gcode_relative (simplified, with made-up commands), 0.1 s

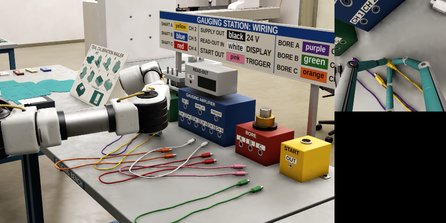R 674 197 864, 44 38 -81, -61 -54 -58, 13, tips 0 -14 199, 11 5 199, -12 5 199. Base. Camera 43 -1383 1447, 38 88 -28, 92 -40 -1

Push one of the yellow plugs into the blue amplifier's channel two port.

G91 G1 X0.2 Y-0.1 Z8.3 A0.0 B0.0 C0.0 S0.0
